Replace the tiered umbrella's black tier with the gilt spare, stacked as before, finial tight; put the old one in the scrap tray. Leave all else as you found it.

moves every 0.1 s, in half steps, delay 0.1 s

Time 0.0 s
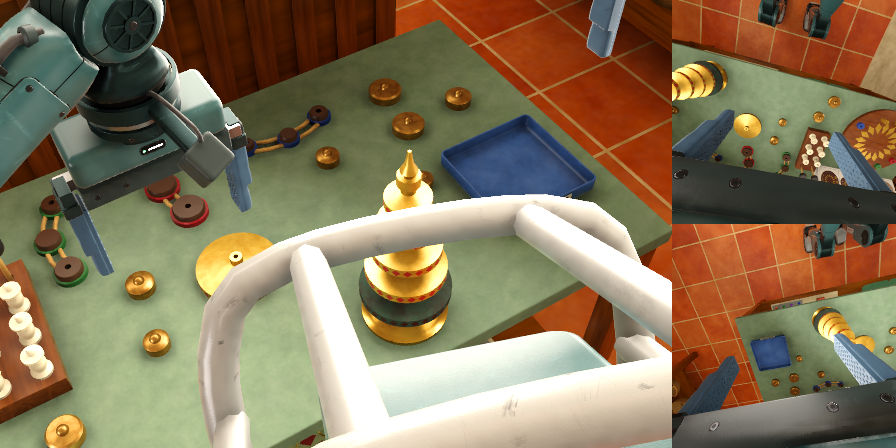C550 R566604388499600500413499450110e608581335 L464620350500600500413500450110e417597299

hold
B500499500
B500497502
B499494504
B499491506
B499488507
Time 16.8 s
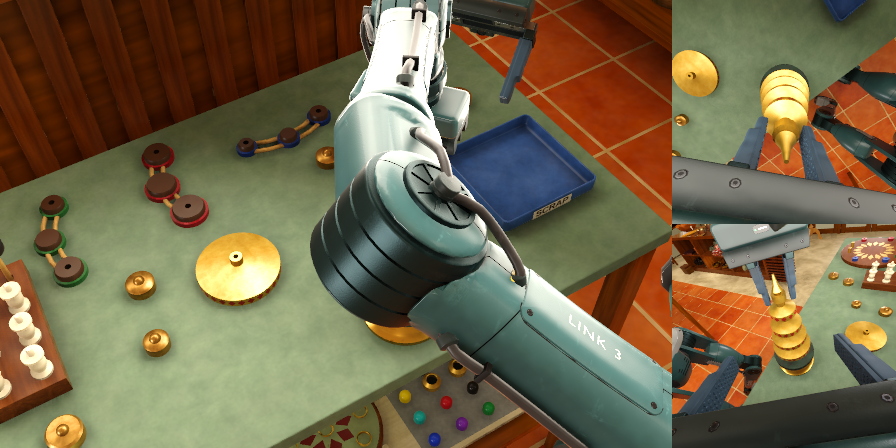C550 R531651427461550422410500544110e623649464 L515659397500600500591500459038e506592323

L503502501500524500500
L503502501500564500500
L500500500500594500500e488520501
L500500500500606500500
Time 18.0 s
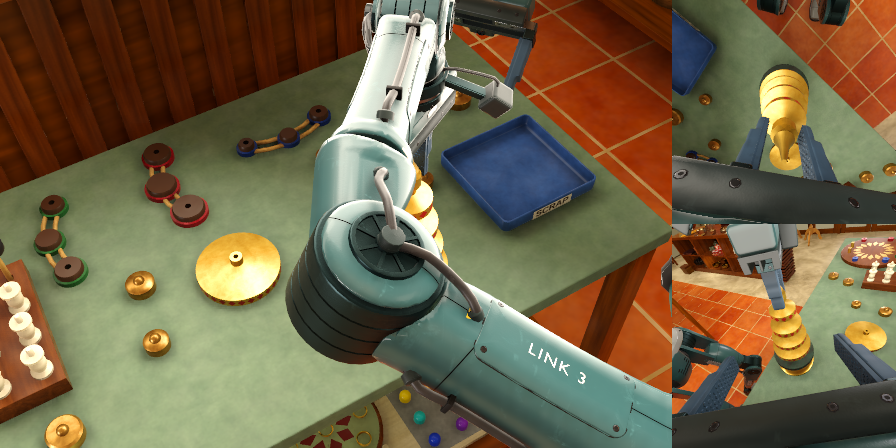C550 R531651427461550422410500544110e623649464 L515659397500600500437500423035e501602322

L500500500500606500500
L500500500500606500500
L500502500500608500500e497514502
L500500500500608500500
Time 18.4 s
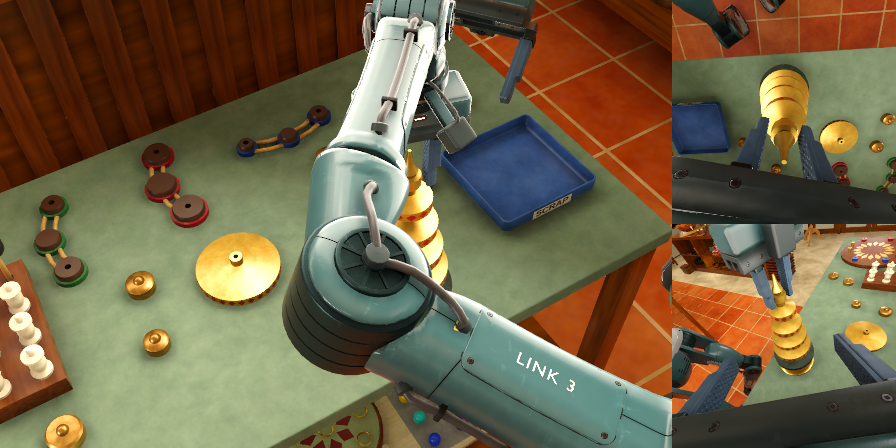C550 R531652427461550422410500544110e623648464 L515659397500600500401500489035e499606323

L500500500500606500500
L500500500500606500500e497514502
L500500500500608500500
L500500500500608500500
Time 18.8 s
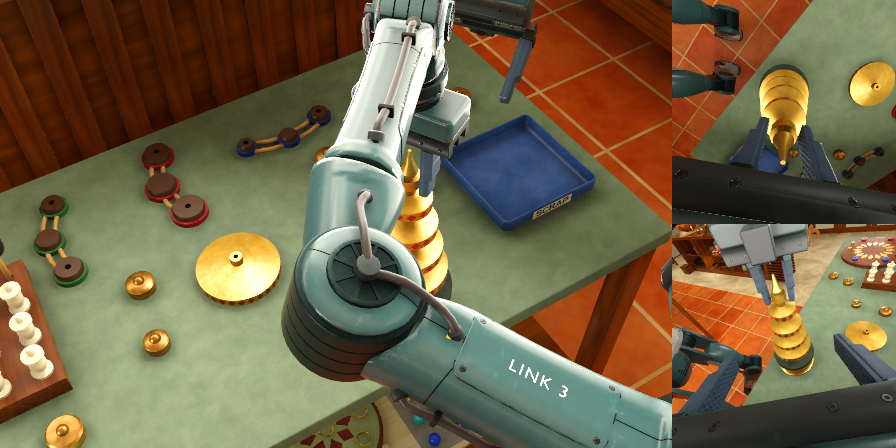C550 R531652427461550422410500544110e623649464 L515659397500600500421500561035e499609323

L500500500500606500500e498512504
L500500500500606500500
L503500501500608500500e498508501
L500502500500608500500
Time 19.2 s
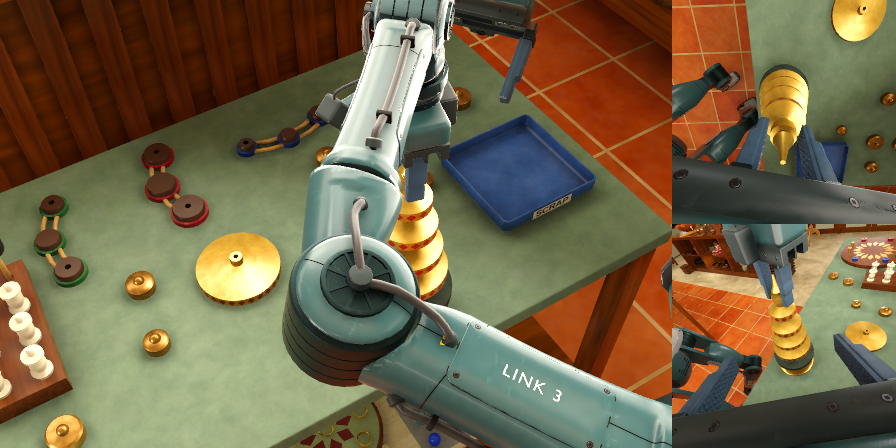C550 R531651427461550422410500544110e623649464 L515659397500600500486500599035e498612323

L500500500500608500500
L500500500500606500500e499508503
L500500500500584500500
L500500500500542500500
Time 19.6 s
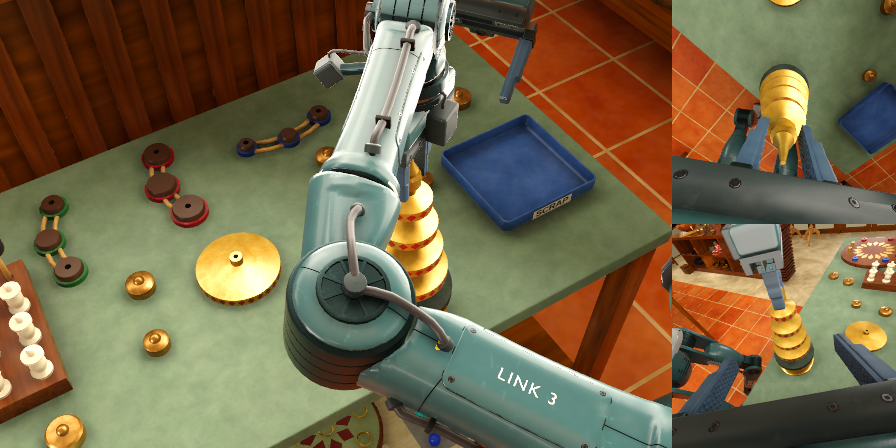C550 R531652427461550422410500544110e623649464 L515659397500600500558500581035e498614324

L500500500500512500500
hold
hold
L500500500500500500465
hold
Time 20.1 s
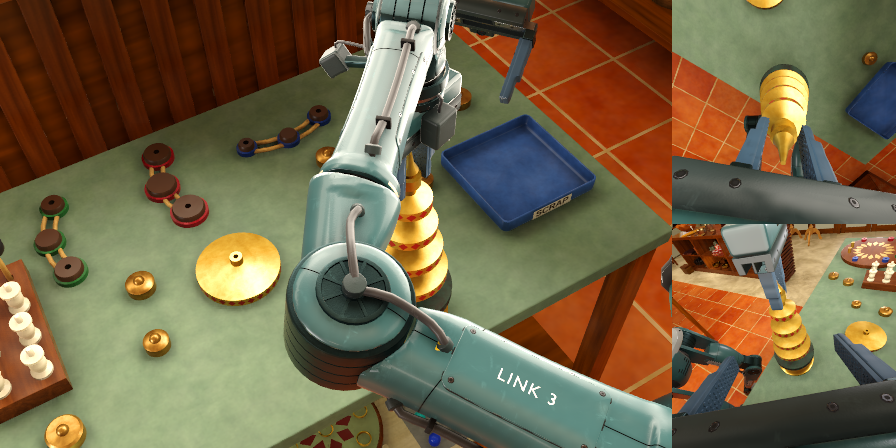C550 R531651427461550422410500544110e623649464 L515659397500600500567500574035e498614324

hold
hold
L500500500502476499500
L500500500500434500500
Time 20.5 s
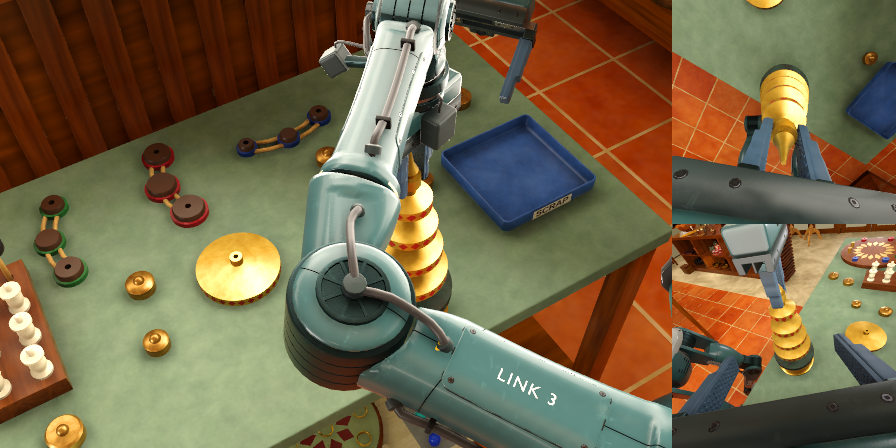C550 R531651427461550422410500544110e623649464 L515659397500600500567500574027e498614324

L500500500500404500500e502488499
L500500500500394500500
L500500500500394500500
L500500500500394500500e503488501
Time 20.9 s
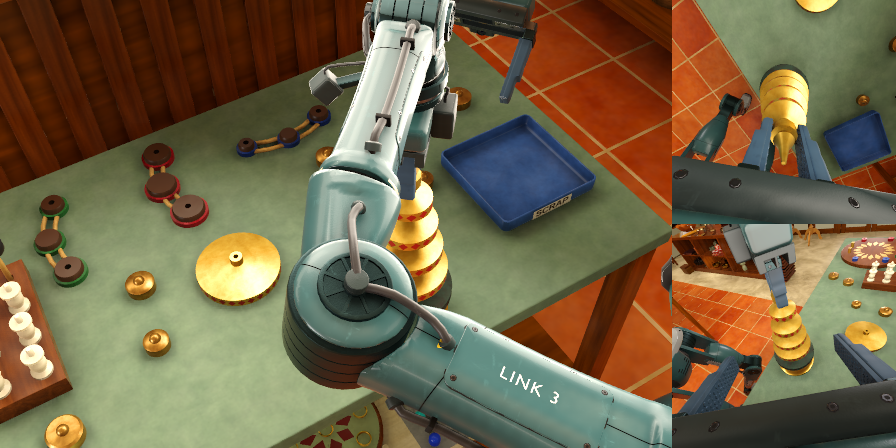C550 R531651427461550422410500544110e623648464 L515659397500600500514500599027e498613324

L500500500500392500500
L500500500500392500500e503484498
L500500500498392501500
L500500500498394501500
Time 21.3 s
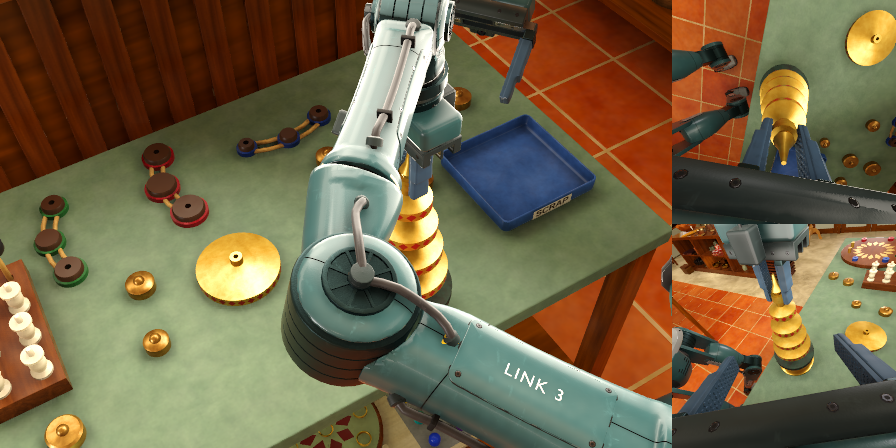C550 R531652427461550422410500544110e623649464 L515659397500600500441500581027e498610323

L500500500500392500500e504484499
L500500500500392500500
L500500500500392500500
L498500501500392500500e506482501
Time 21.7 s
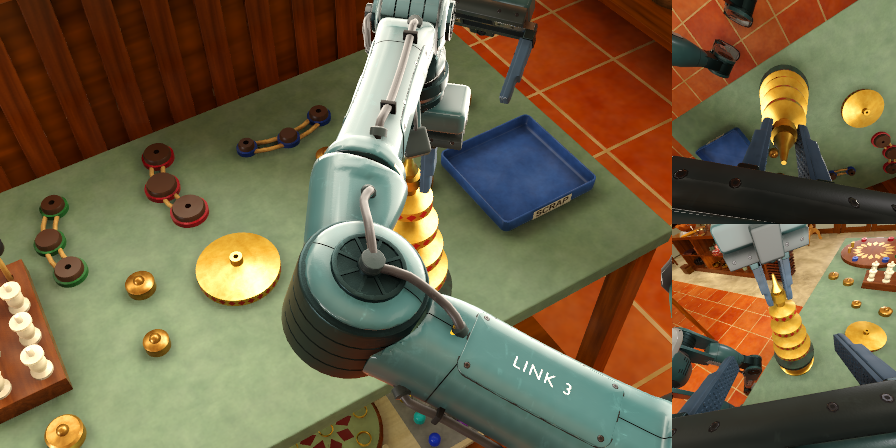C550 R531651427461550422410500544110e623649464 L515659397500600500401500517027e499607323

L498500501500394500500
L498500501500394500500
L498498501500392500500e507482500
L498498501500392500500
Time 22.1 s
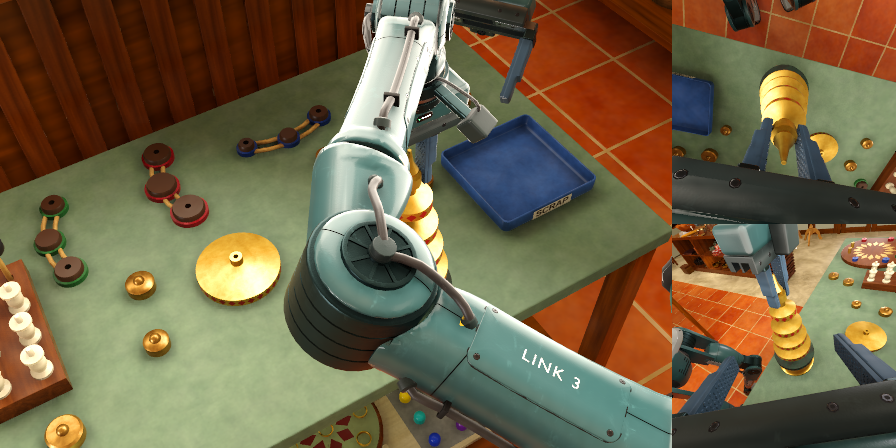C550 R531651427461550422410500544110e623649464 L515659397500600500417500444027e500604323

L498498501500392500500
L498498501498392501500e510478500
L498498501498392501500
L498498501498394501500
